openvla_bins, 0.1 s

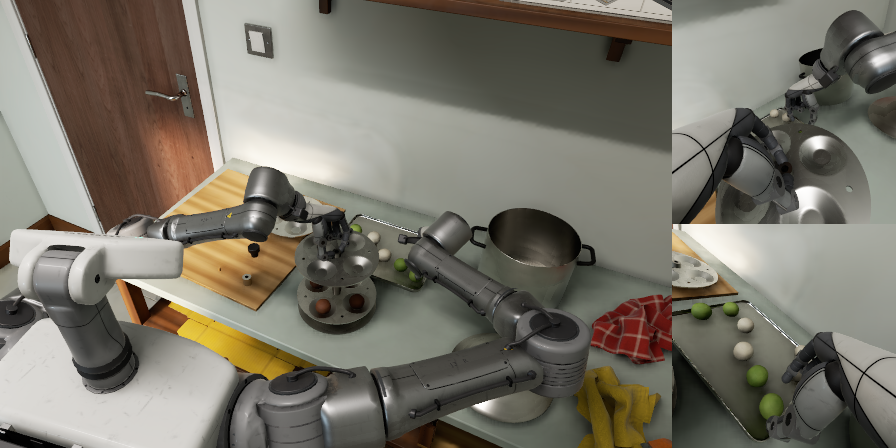R 202 100 1268, -14 74 66, 15 -64 75, 30, tips 13 19 134, 16 83 136, 7 47 80, -11 44 71. L 2 66 1143, 25 88 40, -71 45 -55, 4, tips 17 -36 122, 19 -64 123, 7 -48 67, -11 -47 60. Base. Camera 1768, -1 -77 -64

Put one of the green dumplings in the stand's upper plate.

128 128 128 128 128 128 75 128 128 128 128 128 128 128 128 128 128 128 128 128 130 130 128 128 128 0 128 128 128 128 128 128 128 128 128 128 128 128 128 128 128
